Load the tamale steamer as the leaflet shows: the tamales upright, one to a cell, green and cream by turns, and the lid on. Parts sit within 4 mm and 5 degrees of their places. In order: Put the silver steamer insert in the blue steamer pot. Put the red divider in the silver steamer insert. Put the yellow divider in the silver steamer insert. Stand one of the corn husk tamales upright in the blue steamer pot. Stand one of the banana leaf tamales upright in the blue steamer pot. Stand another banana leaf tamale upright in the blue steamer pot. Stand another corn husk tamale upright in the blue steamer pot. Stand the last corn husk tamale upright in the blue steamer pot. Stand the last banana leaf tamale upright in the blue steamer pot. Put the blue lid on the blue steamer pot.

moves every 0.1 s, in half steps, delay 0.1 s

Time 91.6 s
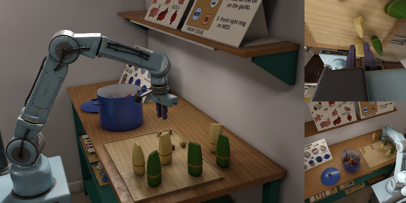C521 R496631548500600500566500425018e419558533

hold
hold
hold
R498520501500500500525
R500542500500498500500
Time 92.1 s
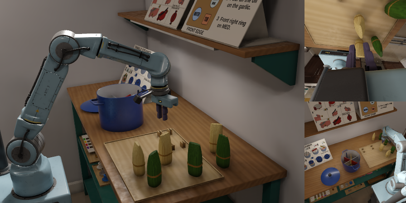C521 R496632548500600500566500425018e419558533

R501560502
R501568502500498500500
R500570500
R500564500
R501550497
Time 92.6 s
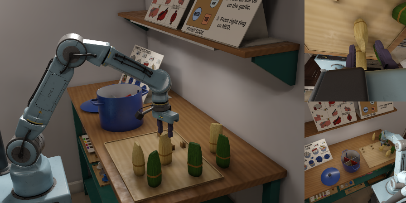C521 R497651548500600500567500426043e426562534

R503530496
R503512496
hold
hold
hold
R500500500500500500483
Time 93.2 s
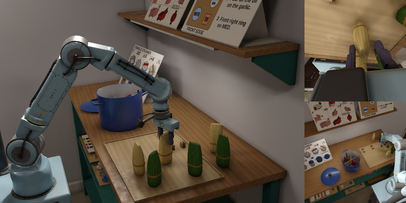C521 R497655547500600500567500426043e428563534

hold
hold
hold
hold
hold
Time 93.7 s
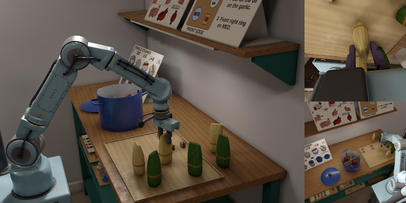C521 R497655547500600500567500426032e428563534

R500488500500500500490
R500468500
R497438504
R494408510
R486390525500498500500
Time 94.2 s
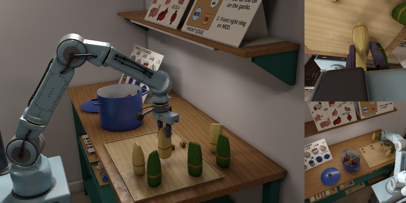C521 R497646548500600500567500426032e425561533

R476382541
R465392560500496500500
R455406576500492500500
R445420592500490500500
R441438601500492500500
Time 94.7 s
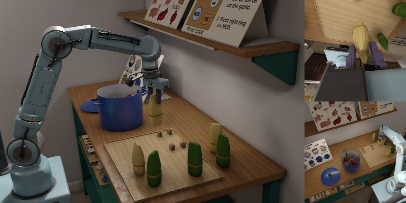C521 R487617563500600500570500429032e412554537

R437454607500490500500
R435468608500490500500
R433478612500490500500
R432486614500488500500
R430492615501488502500
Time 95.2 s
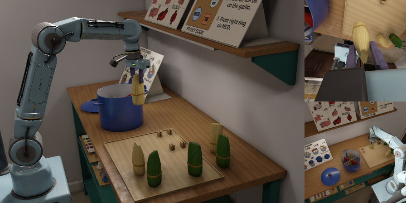C521 R469607593501600500576499435032e403552544

R431498613501488502500
R432500614500488500500
R434500614500490500500
R432500614500490500500
R431500613500490500500
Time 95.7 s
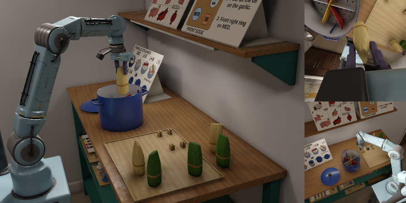C521 R450606624500600500583500444032e403554556

R431500613500492500500
R432500614500492500500
R437504603500494500500e509536572
R447506587502496499500
R465508560
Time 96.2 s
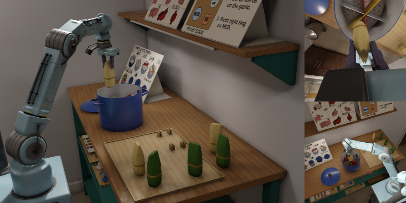C521 R432607653500600499586499450032e405562575

R480510532
R493510513
R499508503
hold
hold
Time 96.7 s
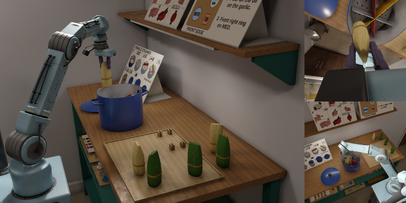C521 R428610660501600500586500450032e405566582

hold
hold
R500518500
R503538501
R503554501
R502566499
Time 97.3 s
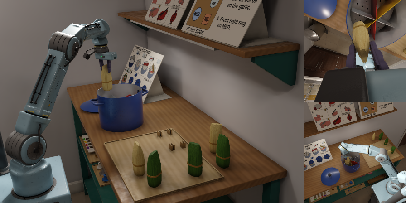C521 R429617660501600500587499450032e406566581

R499570498500502500500
R497570499
R497572499
R499572498
R501564497
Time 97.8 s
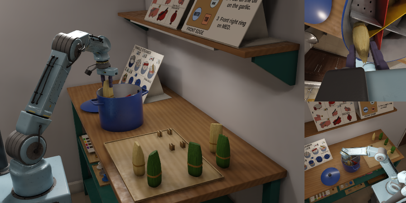C521 R428635660501600500586499450032e408568582

R499554498
R500538500
R500524500
R499514498
R499510498
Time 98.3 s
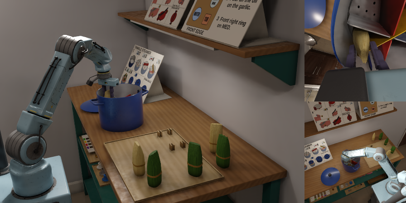C521 R428647660501600500586499449032e410570584

R500506500
hold
hold
R500500500
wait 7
R500500500500500500514
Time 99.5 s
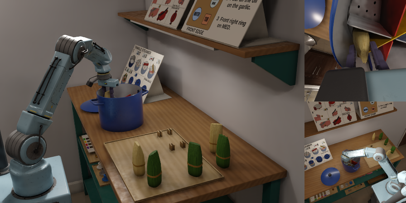C521 R428648660501600500586499450032e410570585

R500500500500500500505
hold
hold
hold
hold
R500496500
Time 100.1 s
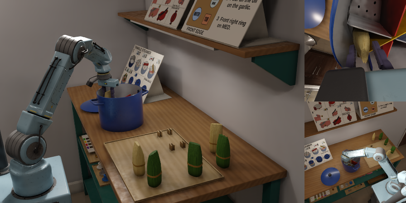C521 R428648660501600500586499450037e410570585

R498480501
R498462501
R500450496
R507450483
R520462450
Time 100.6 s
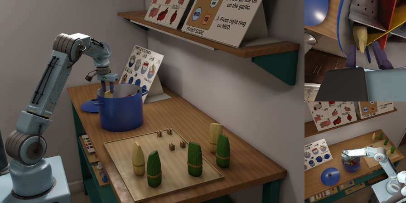C521 R429638659501600500586499449037e408567581

R531476418
R539486395501502502500
R545490384
R548492376498502501500
R547494378498504501500
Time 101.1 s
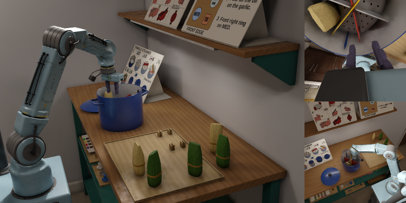C521 R438634634500600500586500449037e406558565

R545498379
R547498378500502500500
R547498378500502500500
R547498378499504498500
R548500378499504498500
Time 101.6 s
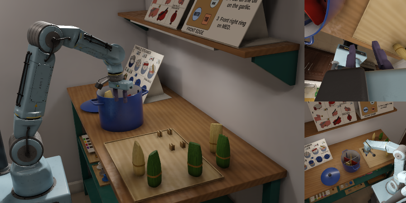C521 R451633600500600500584500446037e400551547

R547500378
R547500378498504501500
R546498377
R547500378500502500500
R546502381500502500500
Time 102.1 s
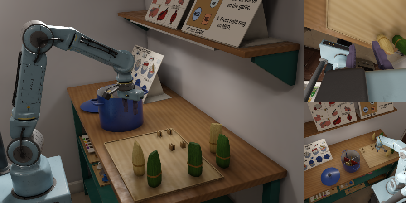C521 R466633563500600500583500444037e396549536

R548500380500504500500
R547500378
R548500378
R547502378500502500500
R544506386
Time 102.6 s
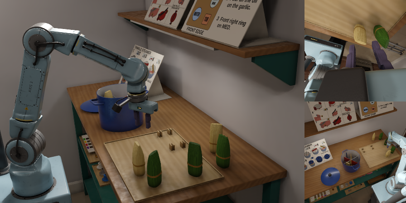C521 R479633530500600501581501442037e403551528

R540512397497502499500
R529518423
R519522453
R509520478
R504512494
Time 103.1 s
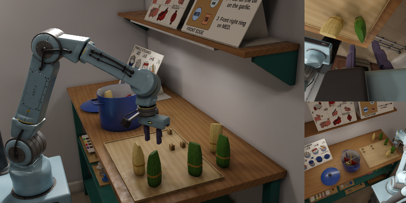C521 R486637512500600500581500441037e411554522

R498506501
hold
hold
R500502500500500500506
R496522502
R493544504502502499500
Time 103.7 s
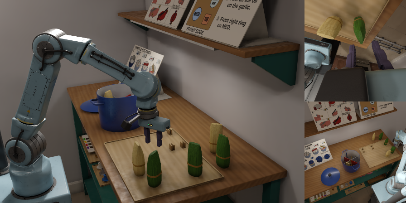C521 R486639512500600500581500441037e412554522

R495560503
R497564499
R502554499e524514486
R504534498
R501514497
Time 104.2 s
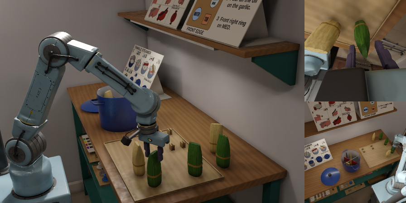C521 R485653512500600500581500441043e417557520

R500504500
hold
hold
R500500500500500500483
hold
hold
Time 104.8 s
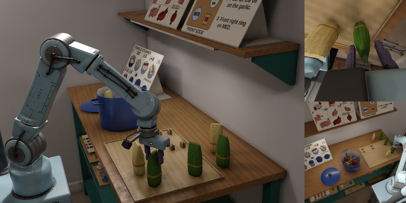C521 R485655512500600500581500441040e418558519

hold
hold
hold
R500488500
R500470500500500500490
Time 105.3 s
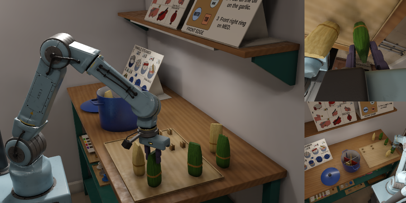C521 R485654512500600500581500441032e418558519

R501440502
R499412507
R498392519
R495386534
R492386551501498502500
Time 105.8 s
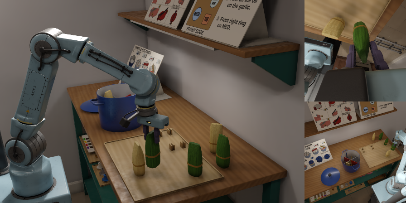C521 R485634515500600500580500440032e410554522

R487396569
R485410586500498500500
R482424603500496500500
R480438613500496500500
R479456615498496501500
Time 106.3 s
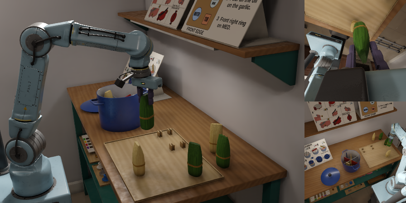C521 R480608537500600500582500442032e400550529

R476466622
R475476624500496500500
R475486624
R477494623501496502500
R476496626501496502500
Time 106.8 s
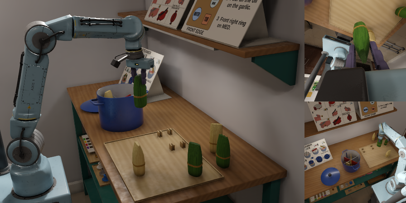C521 R473601574500600500584500445032e400550538

R475498629500496500500
R474498627
R475500624502496499500
R474500627
R474502627500496500500
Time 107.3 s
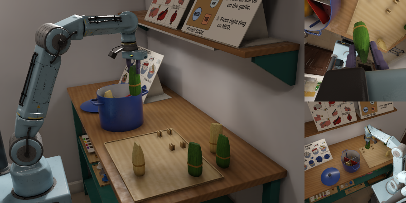C521 R466601605500600500585500448032e406553548

R476504626
R477510623500498500500
R477518612
R483526587
R489526555
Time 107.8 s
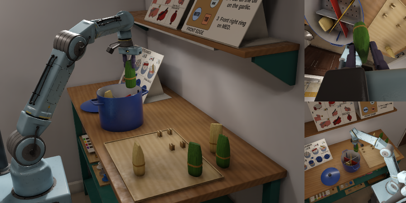C521 R459604638500600500586500449032e415563568

R495522525
R498514505
R500508500
R500504500
hold
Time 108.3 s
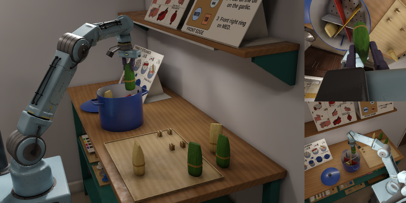C521 R458609643500600500586500449032e416567574

hold
R499516503500498500500
R498536505
R497556504500498500500
R498564501
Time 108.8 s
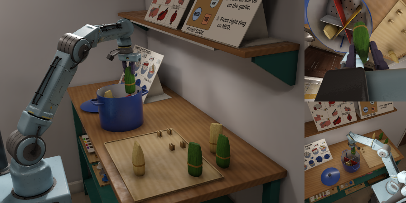C521 R458614644500600500587500450032e416567573

R499568498e514504493
R499572498
R499574498
R498574501
R500568500
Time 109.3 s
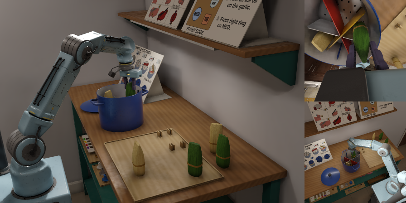C521 R458634644500600500587500450032e420568572

R499558498
R499542498
R500524500
R500516500
R500512500
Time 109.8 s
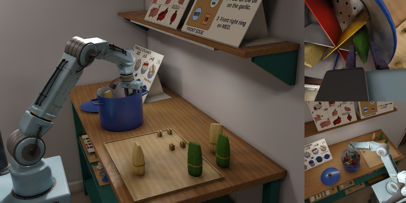C521 R458647644500600500587500451032e423571574

hold
R500504500
hold
hold
R500500500
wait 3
R500500500500500500514
R500500500500500500505
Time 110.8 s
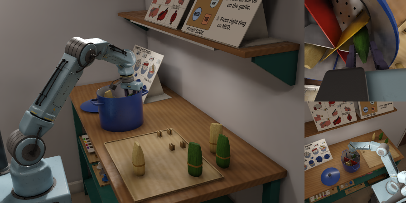C521 R458647644500600500587500451032e423571574

hold
hold
hold
hold
R498494501
R496478502
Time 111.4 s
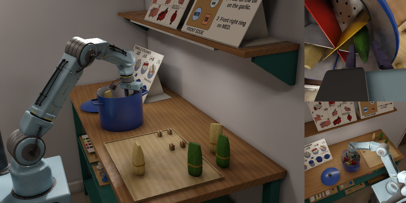C521 R458647644500600500587500451037e423571574

R496458502
R498440501
R506440490500502500500
R522456464500508500500
R539474436500516500500
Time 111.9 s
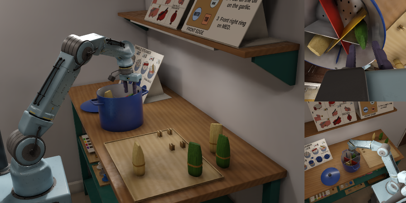C521 R458636643500600500587500450037e420568572

R556484410500528500500
R563488397500538500500
R566492391498544501500
R567496388498550501500
R567498388500554500500
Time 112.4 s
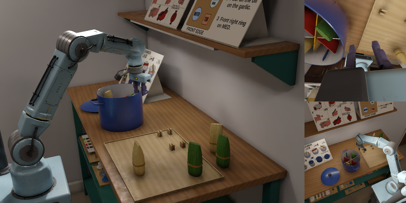C521 R475631616500600500565500424037e420562557

R565498389500556500500
R565498389500560500500
R565500389500562500500
R567500388500562500500
R566500391498560501500
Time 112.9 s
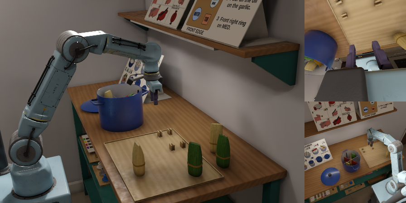C521 R493631585500600501515501401037e423561547

R566500391498558501500
R567500388500558500500e538520463
R565500389500554500500
R568502386500550500500
R568504390500546500500
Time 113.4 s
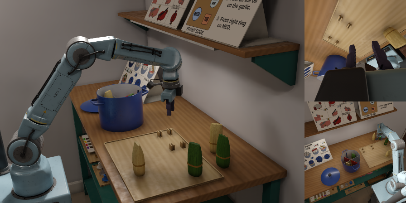C521 R509630558500600500466500406037e431566540

R565508394500540500500
R561516398500530500500
R551522414499518498500
R536530437
R520530468500502500500
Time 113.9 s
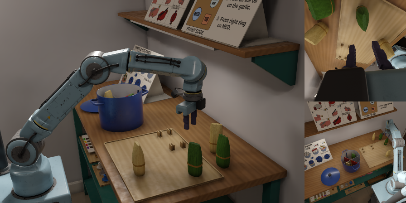C521 R526634530500600500437500422037e445577531

R509522487
R503512496
hold
hold
hold
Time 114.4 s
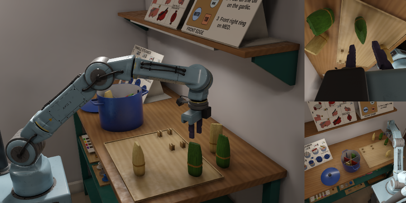C521 R529638526500600500437500423037e448581529

R496522502500500500506
R495546503
R496562502
R497564499
R496554497
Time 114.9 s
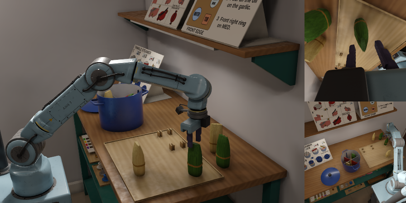C521 R528649526500600500437500423043e448581529

R496532496497500499500
R496514497
R500504500500500500500
hold
hold
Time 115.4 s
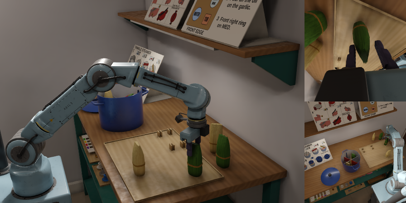C521 R528655526500600500437500422043e449582529

R500500500500500500483
hold
hold
hold
hold
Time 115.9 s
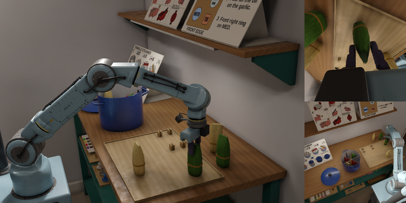C521 R528655525500600500437500422033e449582528

hold
R500496500
R500480500500500500490
R500456500
R496426504
R490404512
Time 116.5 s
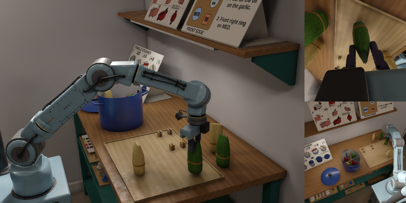C521 R528649526500600500437500423032e447580529

R481392525
R470390539500502500500
R459398556500504500500
R448410571500506500500
R437428580500508500500
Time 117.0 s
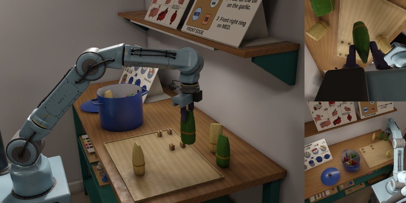C521 R519620536500600500435500424032e436569535

R432442588500508500500
R427456595500508500500
R424468598501510502500
R424478598499510503500
R424486598498510501500e445474520
